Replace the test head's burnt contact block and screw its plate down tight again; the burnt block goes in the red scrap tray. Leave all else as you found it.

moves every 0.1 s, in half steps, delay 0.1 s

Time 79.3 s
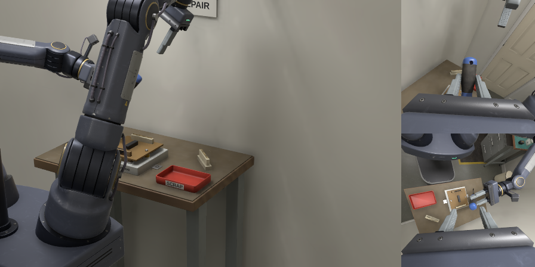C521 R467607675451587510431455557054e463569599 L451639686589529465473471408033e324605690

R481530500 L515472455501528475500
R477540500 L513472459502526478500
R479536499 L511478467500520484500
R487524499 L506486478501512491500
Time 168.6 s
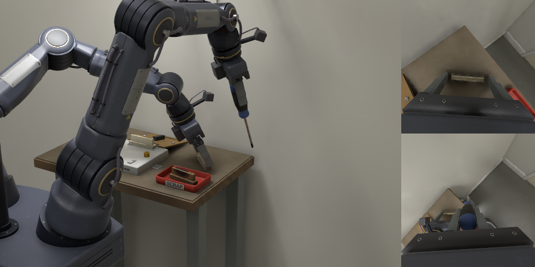C521 R524634644525594523531515406029e471566563 L502688676541591511526500404096e404609679

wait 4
L496498500500500500460
L496498500500500500460
L498498499500500500460
L498498499
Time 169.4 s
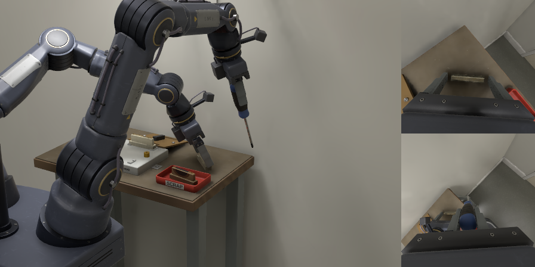C521 R524634644525594523531515406029e471566563 L502688676541591511526500404096e404609679

hold
L497498501501500498460
L497498501501500498490
L498498499500500500490
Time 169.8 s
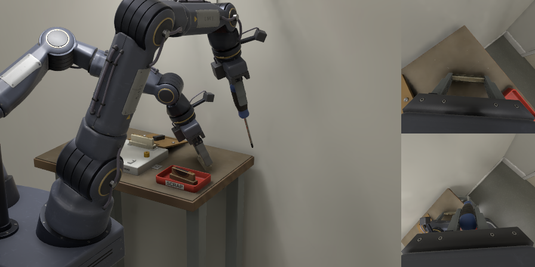C521 R524634644525594523531515406029e471566563 L502688676541591511526500404073e404609679

L498498499500500500490
hold
hold
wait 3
L497484498
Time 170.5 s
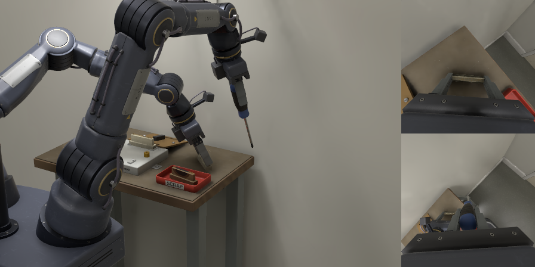C521 R524634644525594523531515406029e471566563 L502688676541590511526500404073e404609679

L497466498
L497440498
L491422499500496500500
L462426498500486500500e465452495
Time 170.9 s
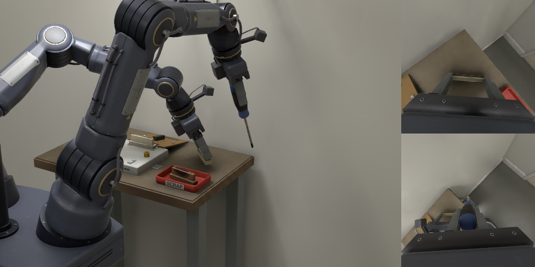C521 R524634644525594523531515406029e471566563 L502681676541590511526500404073e403606678

L429446494500476500500e447440496
L408474494500468500500e438436491
L399492493500464500500e439440484
L397498492500462500500e441444481
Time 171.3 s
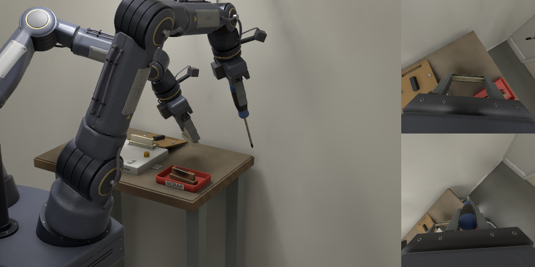C521 R524634644525594523531515406029e471566563 L490670676539590518541500409073e393593676

L398500490499464502500
L398500490499464502500
L398500490500462500500
L398498490500462500500
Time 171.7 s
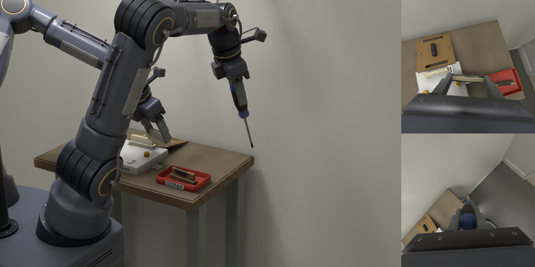C521 R524634644525594523531515406029e471566563 L468669674533590528565500424073e380582671

L400502491500464500500
L415518493499470502500
L436536494499478502500
L465538495500488500500
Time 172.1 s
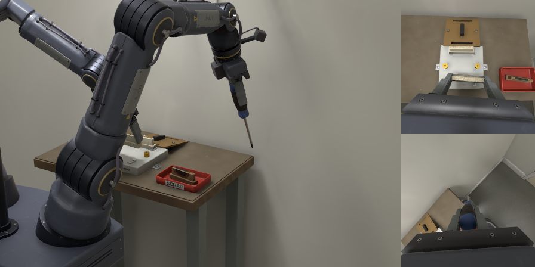C521 R524634644525594523531515406029e471566563 L448671673525590535582500443073e370574665

L488532497e514510511
L498518499
hold
L498498499500500500500
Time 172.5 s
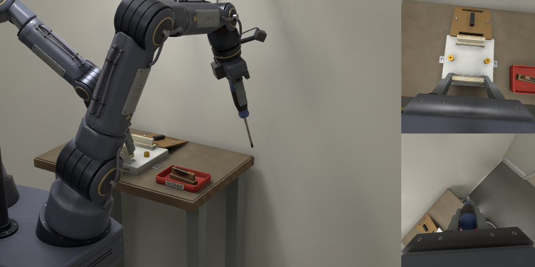C521 R524634644525594523531515406029e471566563 L444678672523590537585500447073e372575666

hold
L498500499
L498506499
L498510499
L499510497
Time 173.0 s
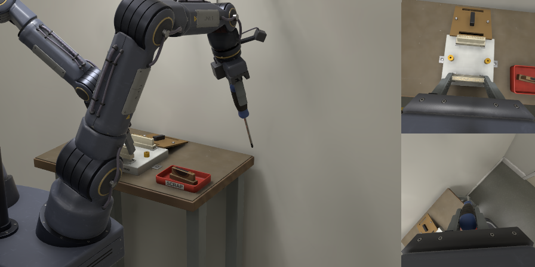C521 R524634644525594523531515406029e471566563 L444679672522590536585500447073e372575666

L499510497
L497508498
L498504499
L498502499
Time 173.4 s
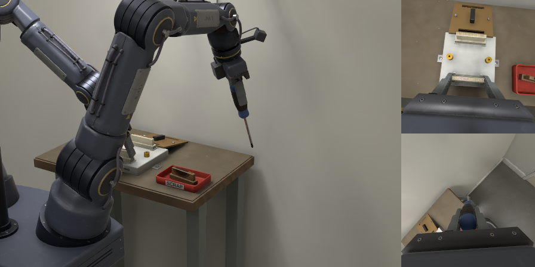C521 R524634644525594523531515406029e471566563 L444681672522590536585500447073e374576666

hold
hold
L498502499500500500515
hold
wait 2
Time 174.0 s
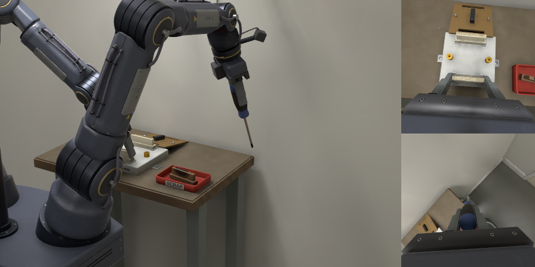C521 R524634644525594523531515406029e471566563 L444681672522590537585500447081e374576666

hold
hold
L497492498
L492482493
L492464493499500502500
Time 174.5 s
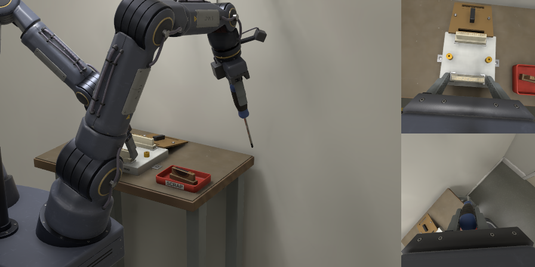C521 R524634644525594523531515406029e471566563 L444681672522590537585500447088e374576666

L498444496496500502500
L511446521493500503460
L531470554490500505460
L546488579486500508460
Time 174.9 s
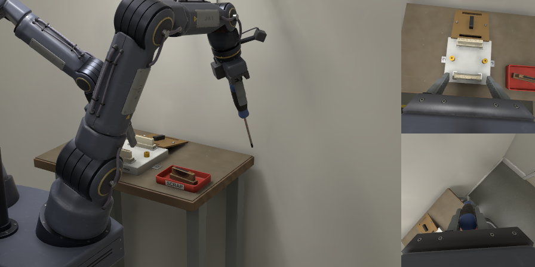C521 R524634644525594523531515406029e471566563 L444672671522591535585500447088e368573665

L551494587486500508500
L548492583489500507466e534548548
L546490582489500507500e539554547
L546492582489500507500e545556541
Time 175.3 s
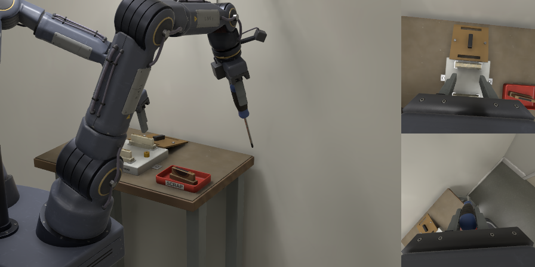C521 R524634644525594523531515406029e471566563 L455669690515596525585500447047e374582674

L545492576489500507500
L537492562492500505500
L525494543495500501500
L512496523497500501500
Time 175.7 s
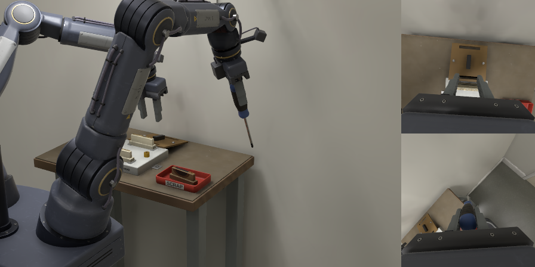C521 R524634644525594523531515406029e471566563 L465668706510598516585500447042e384593681

L504496509
hold
hold
hold
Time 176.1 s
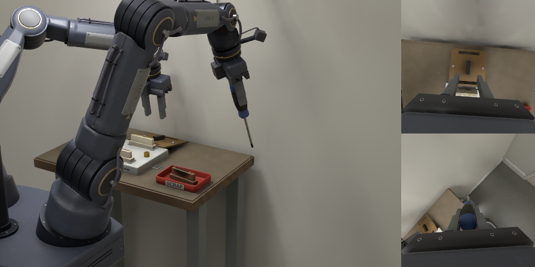C521 R524634644525594523531515406029e471566563 L467668709509598515585500447042e386595682

L499508502
L501520503
L501540505
L502554508
L504562509
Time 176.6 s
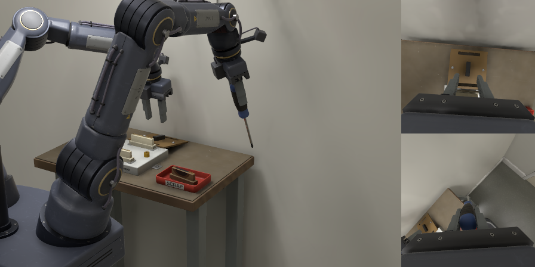C521 R524634644525594523531515406029e471566563 L467672710509598515585500447042e387597683

L504560509
L503544507
L501526503e505520510
L499512502
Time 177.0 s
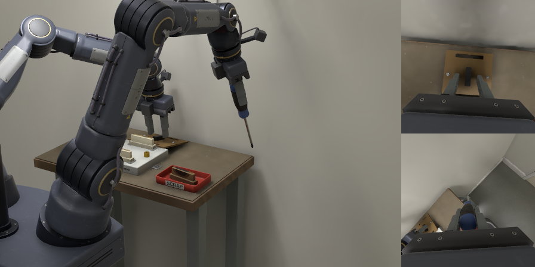C521 R524634644525594523531515406029e471566563 L468684711509598515585500447042e390603685

hold
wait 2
L498498499500500500460
L498498499500500500460
L498498499500500500460
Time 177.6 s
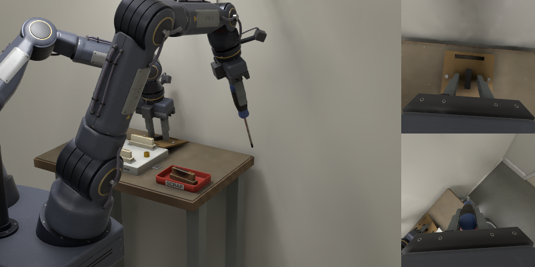C521 R524634644525594523531515406029e471566563 L468686712509598515585500447042e390604686

hold
L497498498500500500471
hold
hold
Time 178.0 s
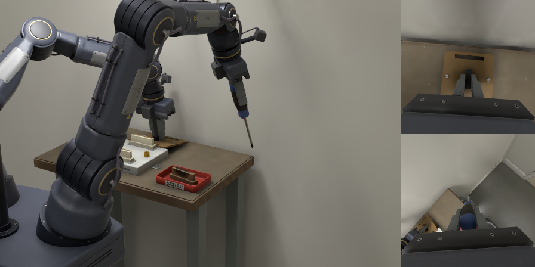C521 R524634644525594523531515406029e471566563 L468686712509598515585500447013e390604686

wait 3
L498484499
L497466498
L494438491501500498500
L486422480504500498500
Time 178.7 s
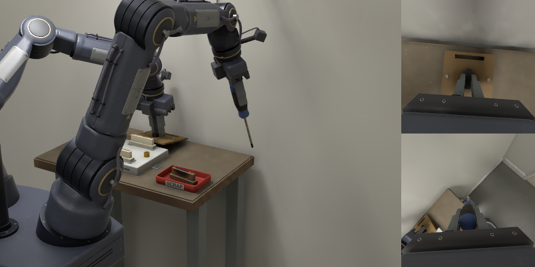C521 R524634644525594523531515406029e471566563 L468682712509598515585500447013e390603685

L471436452510500495500
L454464425514498492500e443432470
L445480413515500490500
L444486410515500490500
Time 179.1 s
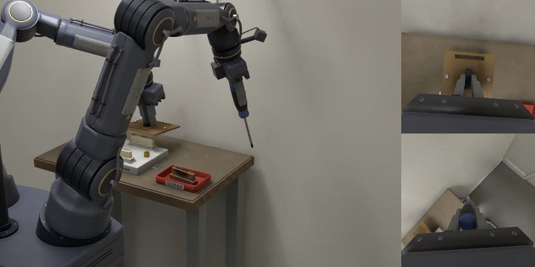C521 R524634644525594523531515406029e471566563 L461671700514596523585500448013e381590680

L449496418511500493500
L455508428510500495500
L473520456507500497500
L488526481
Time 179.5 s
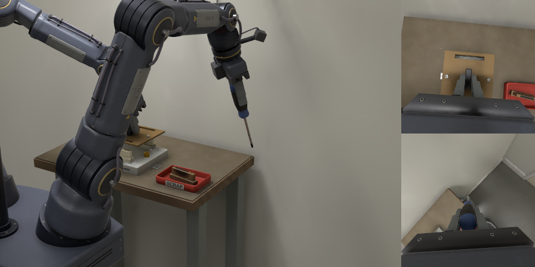C521 R524634644525594523531515406029e471566563 L452670685519593531585500448013e372578670

L497518498
hold
hold
L498498499501500498500
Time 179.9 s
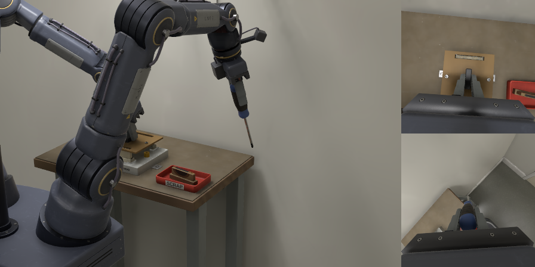C521 R524634645525594523531515406029e471566563 L451674683519593532585500448013e373578670

L498498499
hold
hold
L497504501
L497510501
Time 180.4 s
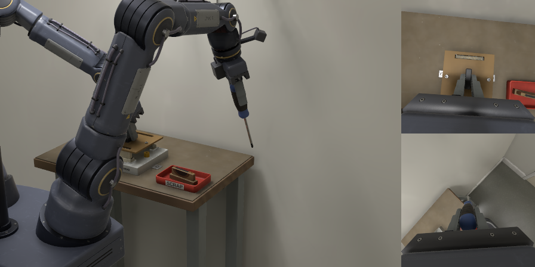C521 R524634644525594523531515406029e471566563 L451674683520593532585500448013e373578670

L497514501
L498514499
L498514499
L499510497
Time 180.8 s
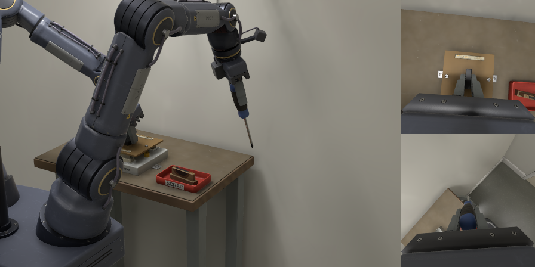C521 R524634644525594523531515406029e471566563 L451677683520593532585500448013e374579670

hold
hold
hold
hold
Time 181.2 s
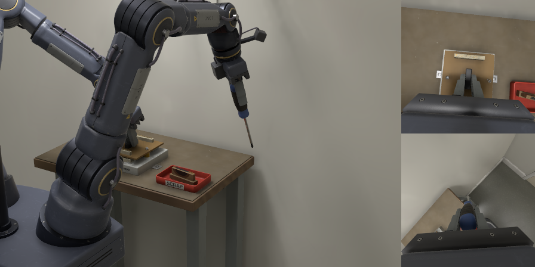C521 R524634644525594523531515406029e471566563 L451679683520593532585500448013e375579671

L497494501
L497490501
L498488499
L498490499
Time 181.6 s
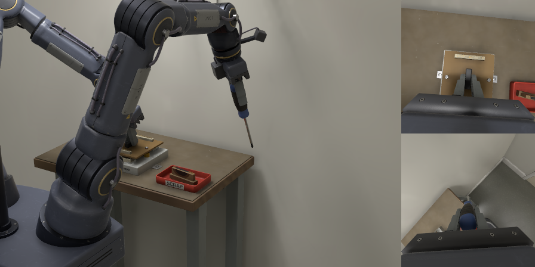C521 R524634644525594523531515406029e471566563 L451678683520593532585500448013e375579671

hold
L498496499
hold
hold
L498502499
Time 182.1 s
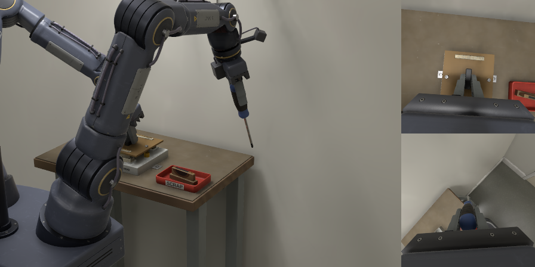C521 R524634644525594523531515406029e471566563 L451677683520593532585500448013e374579670

L498508499
L498510499
L498506499e501508510
Le499508509
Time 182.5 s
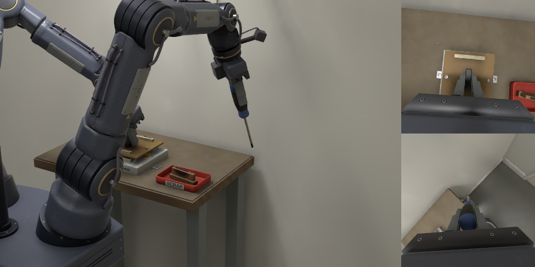C521 R524634644525594523531515406029e471566563 L451679683520593532585500448013e375579671

hold
hold
hold
L497500498
L497502498
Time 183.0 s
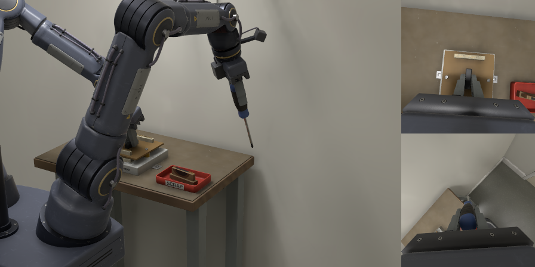C521 R524634644525594523531515406029e471566563 L451679683520593532585500448013e375580672

L498504499
L498504499498500499529
hold
hold
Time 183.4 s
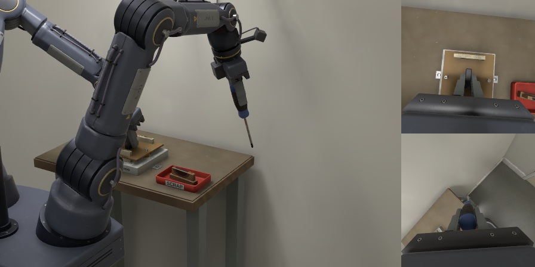C521 R524634644525594523531515406029e471566563 L451680683520593532585500448013e375580672

hold
hold
hold
hold
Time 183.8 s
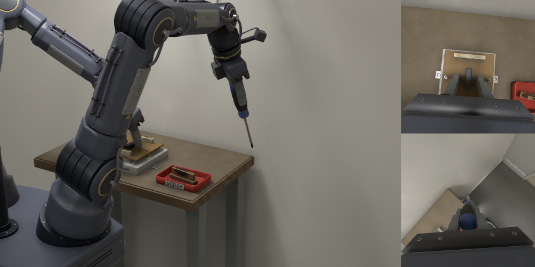C521 R524634644525594523531515406029e471566563 L451680683520593532585500448042e375581672

hold
R485498505499500502500 L496486495
R468496514496500502500 L491472492
R442496526494500506500 L477450488500502500500
R422496537492500509500 L462438493500504500516
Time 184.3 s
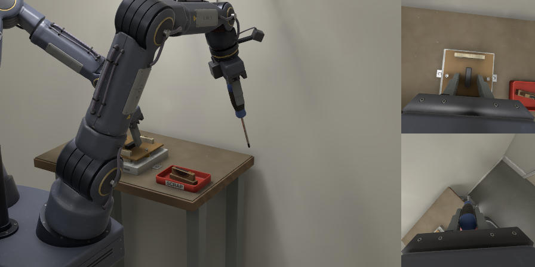C521 R521634646524595522530514406029e471566564 L450677683520593532585499448042e373579671

R408496545491500511500 L440450518503510499500
R401496548489500510500 L421476541503516499500
R400496549488500512500 L411490554501518498500
R400494549490500513500 L410492556501520498500
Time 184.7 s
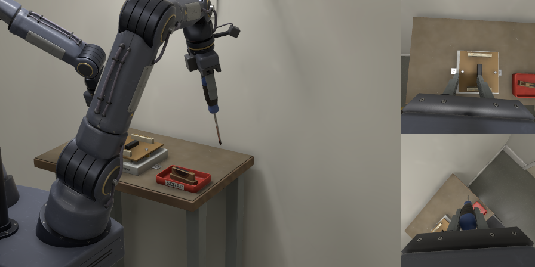C521 R506634654518597517529511405029e472566571 L441668684522592531582500443042e358573667

R402496546491500511500e491504558 L413492555503520499500
R402496546491500511500 L413492555503518499500
R404496547490500513500 L414494553503518499500
R407498546490500513500 L416494554503520499500
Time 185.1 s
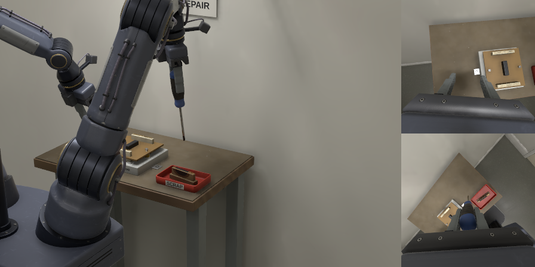C521 R482633666509599508529505404029e471567583 L420666699528592529572499431058e340571661

R411510542491500511500 L417492553503518499500
R425522534493500508500 L424492548503516499500
R455528520497498505500 L444494534503514499500e471504490
R484528507 L466496522
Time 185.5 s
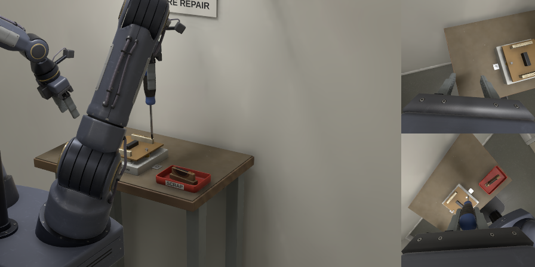C521 R464635675501600501528500404029e468570597 L403665710533591526563500422058e330571654

R499518497499500502500 L484498507500504500500
hold
hold
hold
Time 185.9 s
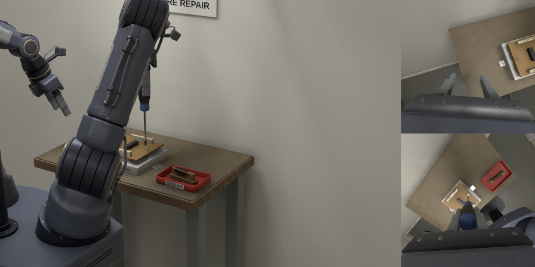C521 R461639676500600500529500404029e468571599 L398665713534591525559499420058e328571654

hold
hold
R505498496 L502498497
hold
hold
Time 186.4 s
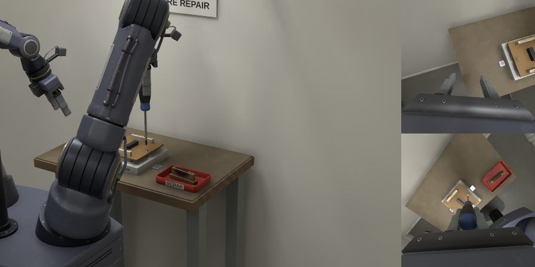C521 R462639676500600500529500404029e469571599 L398665713534591525560500420058e328571654

R499498497
hold
R499498497500506500500
R499498497500532500500
R499498497500560500500
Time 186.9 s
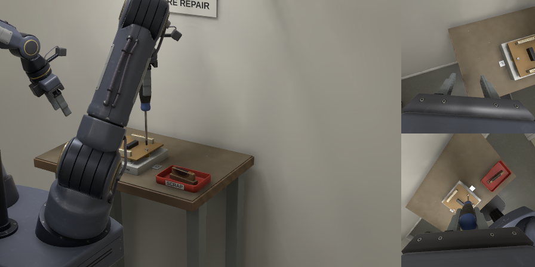C521 R462639676500600500524500403029e469571599 L398665713534591525559500420058e328571654

R499498497501572498500
R499498497501574498500
R500498496500576500500
R500500496500572500500
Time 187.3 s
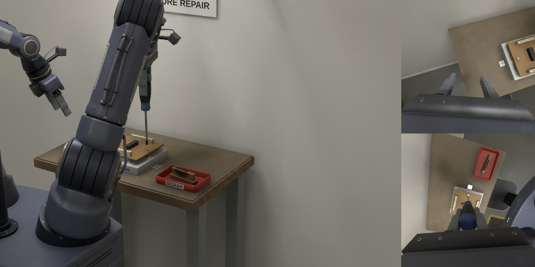C521 R462639676501600500472500404029e466570598 L398665713534591525559500420058e328571654

R499506497500550500500
R498512499500524500500
R499518497502510501500
R499518497502506501500
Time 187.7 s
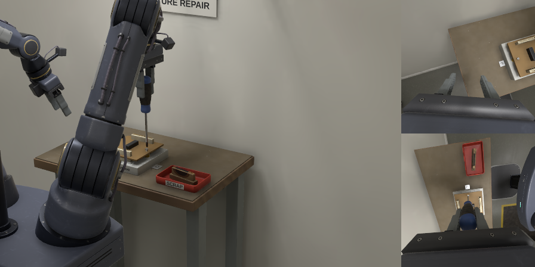C521 R462641676500600500444500417029e464570599 L398665713534591525559500420058e328571654

R499510497500514500500
R499506497500526500500
R499506497500544500500
R499506497500560500500
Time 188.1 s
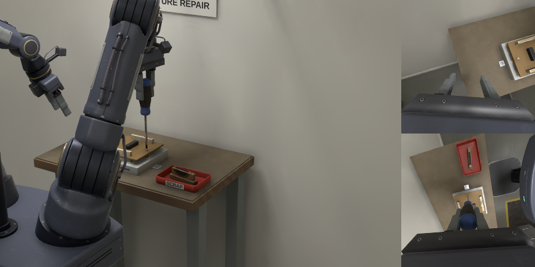C521 R462643676500600500432500427029e464569599 L398665713534591525559500420058e328571654

R499506497500580500500
R499506497500598500500
R499506497500604500500
R499506497500606500500
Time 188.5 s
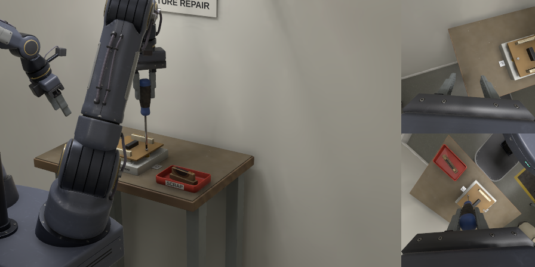C521 R462643676500600500402500481029e461569599 L398665713534591525559500420058e328571654

R499506497500608500500e472494504
R499506497500606500500
R498506499500608500500
R498506499500606500500
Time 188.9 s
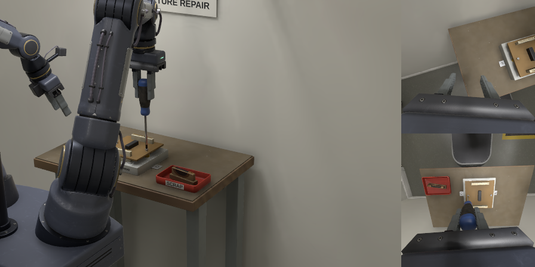C521 R462643676500600500417500556029e455567600 L398665713534591525559500420058e328571654

R498506499500606500500
R498506499502608501500
R498506499503606499500
R498508499500604500500
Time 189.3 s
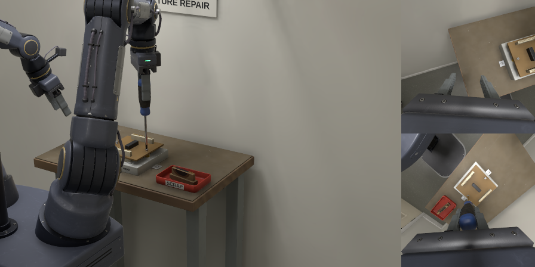C521 R461643676500600500480500598029e450567601 L398665713534591525559500420058e328571654

R500508500500608500500
R500508500502608501500
R501508498503606499500
R501508498500606500500e462504510
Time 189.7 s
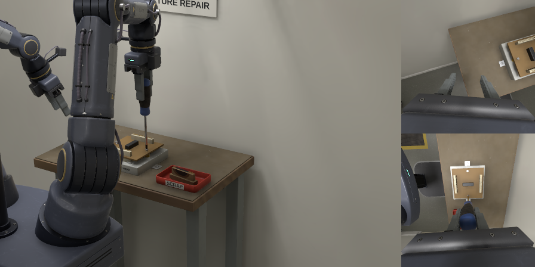C521 R461643676500600500555500583029e445567602 L398665713534591525559500420058e328571654

R503508499500606500500
R501508498501604498500
R501508498501608498500
R501508498501600498500e458510515
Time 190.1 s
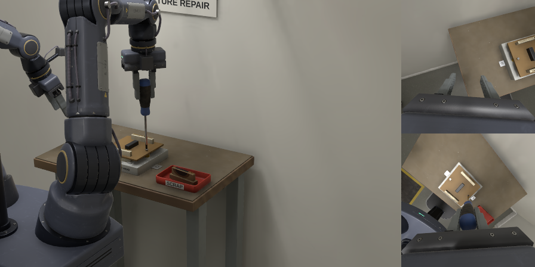C521 R462643677500600500598500520029e437568604 L398665713534591525559500420058e328571654

R501508498500562500500e467510513
R501508498501522498500
hold
hold
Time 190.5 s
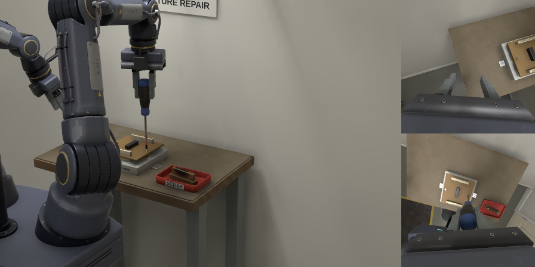C521 R462643677500600500599500483029e431569606 L398665713534591525559500420058e328571654

R501496498
R501486498500492500500
R499484497500454500500
R499492495502412501500
R499496495502390501500
